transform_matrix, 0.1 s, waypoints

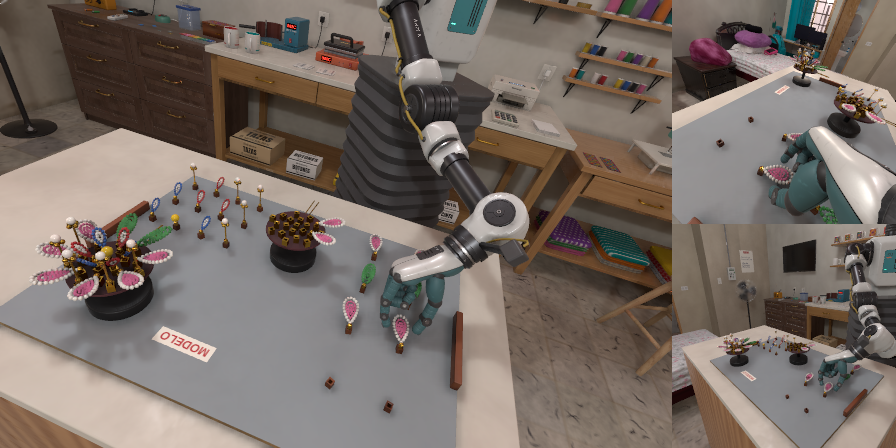R 594 -334 38, 36 -21 -91, -45 -89 3, 21, tips 15 22 124, 15 72 126, 7 44 74, -10 40 66, -21 39 60. Base. Camera 852 -617 475, -71 36 -60, 33 93 16
matrix: 0.819 -0.445 0.361 0.594 -0.394 -0.895 -0.210 -0.334 0.417 0.029 -0.909 0.038; gripper: 0.021; thumb: 0.015 0.022 0.124; index: 0.015 0.072 0.126; middle: 0.007 0.044 0.074; ring: -0.010 0.040 0.066; little: -0.021 0.039 0.060
base: 0.000 0.000 0.000

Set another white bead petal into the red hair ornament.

matrix: 0.826 -0.437 0.357 0.593 -0.388 -0.899 -0.202 -0.334 0.409 0.028 -0.912 0.037; gripper: 0.022; thumb: 0.015 0.022 0.125; middle: 0.006 0.044 0.074; ring: -0.010 0.041 0.065; little: -0.021 0.040 0.059
